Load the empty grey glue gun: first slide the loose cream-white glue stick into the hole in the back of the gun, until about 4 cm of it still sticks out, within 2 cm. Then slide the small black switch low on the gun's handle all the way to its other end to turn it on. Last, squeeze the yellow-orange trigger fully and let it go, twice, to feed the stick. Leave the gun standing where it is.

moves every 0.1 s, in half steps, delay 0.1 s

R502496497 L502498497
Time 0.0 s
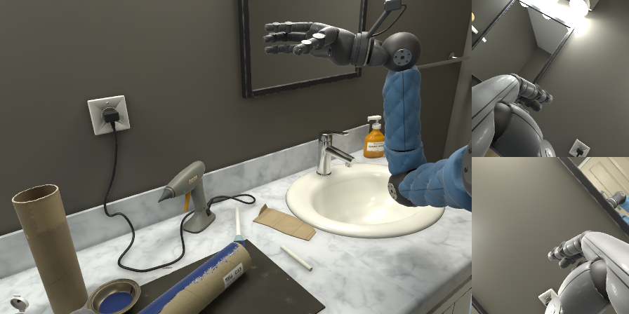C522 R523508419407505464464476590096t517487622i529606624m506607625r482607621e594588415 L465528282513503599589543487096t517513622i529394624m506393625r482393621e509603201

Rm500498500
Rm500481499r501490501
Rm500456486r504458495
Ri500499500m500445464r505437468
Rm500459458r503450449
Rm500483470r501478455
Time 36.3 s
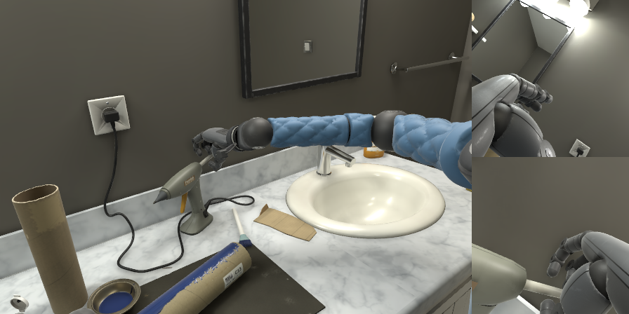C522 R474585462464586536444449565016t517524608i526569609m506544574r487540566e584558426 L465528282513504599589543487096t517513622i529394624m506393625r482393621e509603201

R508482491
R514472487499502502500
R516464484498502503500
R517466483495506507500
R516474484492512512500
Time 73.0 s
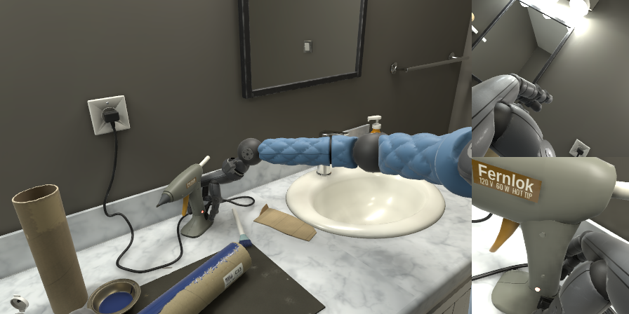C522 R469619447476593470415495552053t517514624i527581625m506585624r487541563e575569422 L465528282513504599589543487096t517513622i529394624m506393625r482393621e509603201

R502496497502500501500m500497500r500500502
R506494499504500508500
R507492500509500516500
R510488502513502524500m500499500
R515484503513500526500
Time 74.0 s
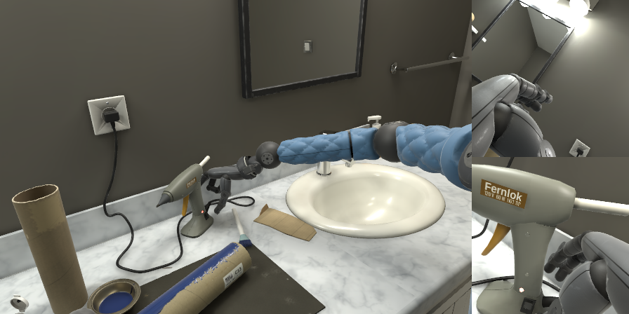C522 R474612451457588481419471551054t517511624i527582625m506582625r487540566e587564425 L465528282513504599589543487096t517513622i529394624m506393625r482393621e509603201

hold
hold
R517494493496500495500t500499500i500501500m500502500
R534490487491500492500t500493500i501507500m500507500
R549486478486502488500t500488500i501512500m500513500
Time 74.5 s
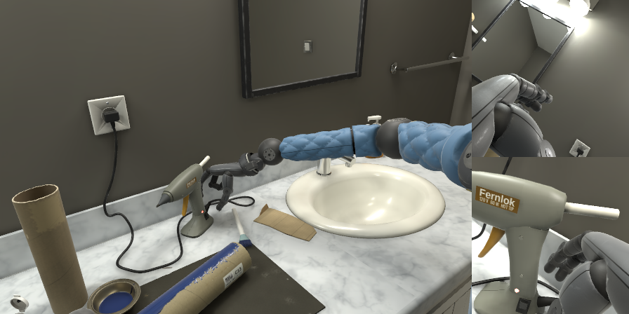C522 R475611451457588481419471551054t517511624i527582625m506582625r487540566e589562425 L465528282513504599589543487096t517513622i529394624m506393625r482393621e509603201

R555484473481506485500t500485500i501516500m500516500
R543482474483514483500t500487500i501512500m500513500
R522484476486522485500t500492499i501507499
R506484477487528486500
R500484478489532488500i500501500
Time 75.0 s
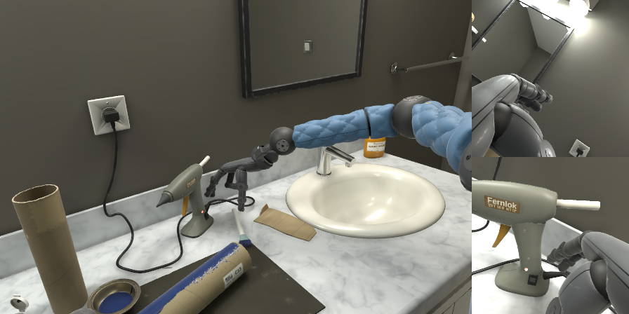C522 R487608445467590471422491562091t517493623i529601625m506601625r487540566e596551426 L465528282513503599589543487096t517513622i529394624m506393625r482393621e509603201

R496482481489534488500
R496482481490534486500
R498482479492532487500
R498484479491532489500
R496484481492532494500e474516499
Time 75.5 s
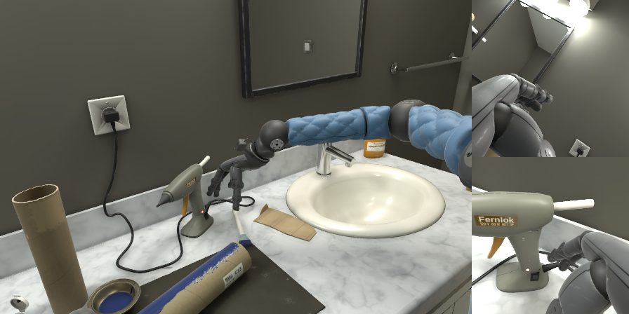C522 R486604440469591472445507583093t517492623i529602625m506602625r487540566e593554427 L465528282513504599589543487096t517513622i529394624m506393625r482393621e509603201

R497486483496532502500
R496490488500532510500
R495494489503530517500
R494494488504530519500
R494494488504530519500
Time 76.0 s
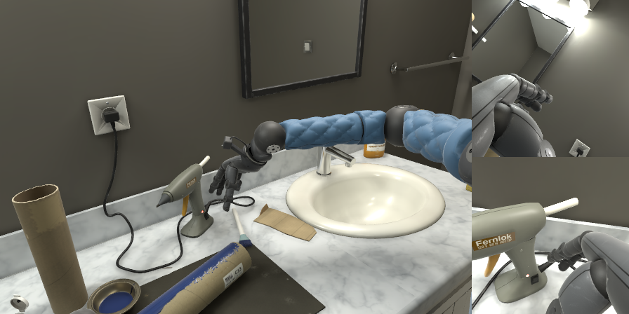C522 R484601437458588481472508596093t517492623i529602625m506602625r487540566e591556426 L465528282513504599589543487096t517513622i529394624m506393625r482393621e510603201

R494494488504530519500
R492492490504532519500
R492492490506532519500
R494494488506530519500
R494496488504530519500
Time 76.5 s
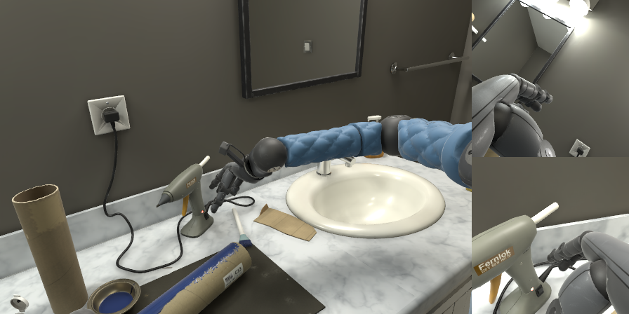C522 R481600435439579500501501600093t517492623i529602625m506602625r487540566e587562425 L465528282513504599589543487096t517513622i529394624m506393625r482393621e510603201

R492494490504532519500
R491494489505532518500
R491494489505530518500
R491496489504530519500
R490496490505530518500e454536478
